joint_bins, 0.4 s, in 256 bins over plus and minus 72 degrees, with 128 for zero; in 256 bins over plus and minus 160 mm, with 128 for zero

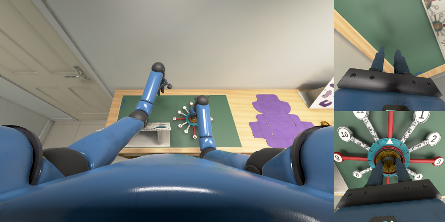R joints 0 5 97 0 -102 168, 468 -214 78, 0 0 -100, 22 -98 0, 34. L joints -17 37 69 0 -106 59, 619 50 191, 0 0 -100, -66 75 0, 28. Torso joints 784. Base. Head 0 62. Camera 95 0 871, 47 0 -88, 0 -100 0

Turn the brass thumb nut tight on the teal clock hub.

128 128 128 128 128 78 93 128 128 128 128 128 128 75 128 128 128 128 128 128
